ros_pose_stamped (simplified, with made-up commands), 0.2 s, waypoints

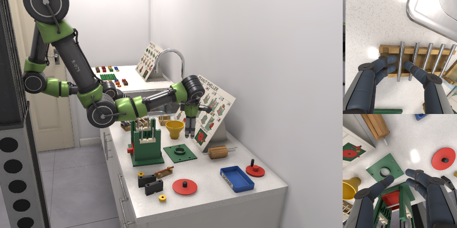R 578 -169 151, 0 0 -100, -41 -91 0, 24, tips 0 -21 145, 12 20 147, -12 20 147. L 401 254 29, 17 4 -98, 96 22 17, 15, tips 0 17 146, 12 -15 146, -12 -15 147. Base. Camera 124 -1182 709, 31 86 -39, 94 -33 3
right_pose: {position: {x: 0.5777, y: -0.1694, z: 0.1509}, orientation: {x: 0.978, y: -0.208, z: -0.002, w: 0.000}}
right_gripper: {position: 0.0242}
right_thumb: {thumb_x: 0.0000, thumb_y: -0.0210, thumb_z: 0.1450}
right_index: {index_x: 0.0115, index_y: 0.0201, index_z: 0.1467}
right_middle: {middle_x: -0.0115, middle_y: 0.0203, middle_z: 0.1468}
left_pose: {position: {x: 0.4011, y: 0.2540, z: 0.0289}, orientation: {x: 0.620, y: 0.780, z: 0.068, w: 0.054}}
left_gripper: {position: 0.0152}
left_thumb: {thumb_x: 0.0000, thumb_y: 0.0170, thumb_z: 0.1459}
left_index: {index_x: 0.0115, index_y: -0.0151, index_z: 0.1464}
left_middle: {middle_x: -0.0115, middle_y: -0.0154, middle_z: 0.1466}
base: {forward: 0.0000, left: 0.0000, turn_left: 0.000}

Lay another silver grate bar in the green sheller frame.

right_pose: {position: {x: 0.5776, y: -0.1695, z: 0.1509}, orientation: {x: 0.978, y: -0.208, z: -0.002, w: 0.000}}
right_gripper: {position: 0.0243}
right_thumb: {thumb_x: 0.0000, thumb_y: -0.0204, thumb_z: 0.1449}
right_index: {index_x: 0.0115, index_y: 0.0202, index_z: 0.1466}
right_middle: {middle_x: -0.0115, middle_y: 0.0197, middle_z: 0.1467}
left_pose: {position: {x: 0.4011, y: 0.2542, z: 0.0289}, orientation: {x: 0.620, y: 0.780, z: 0.068, w: 0.054}}
left_gripper: {position: 0.0083}
left_thumb: {thumb_x: 0.0000, thumb_y: 0.0110, thumb_z: 0.1449}
left_index: {index_x: 0.0115, index_y: -0.0111, index_z: 0.1463}
left_middle: {middle_x: -0.0115, middle_y: -0.0104, middle_z: 0.1466}
base: {forward: 0.0001, left: 0.0000, turn_left: 0.000}
